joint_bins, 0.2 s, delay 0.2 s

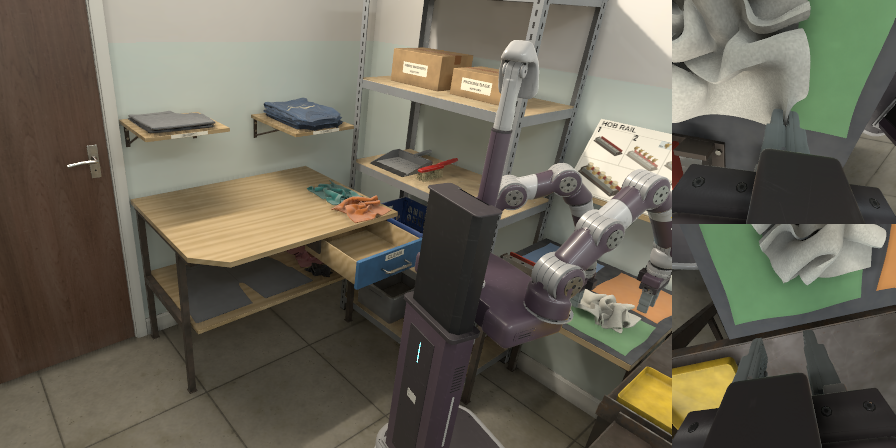R joints 4 40 -4 106 2 33 -109, 495 -212 912, 8 2 -100, 97 23 8, 42. L joints -29 49 9 96 -5 23 -44, 445 -15 806, 6 0 -100, -97 -22 -6, 4. Torso joints 675. Base. Camera -982 -918 1744, 41 80 -43, 90 -43 6

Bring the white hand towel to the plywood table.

128 128 128 128 128 128 128 113 128 128 128 128 128 128 128 0 128 128 128 128
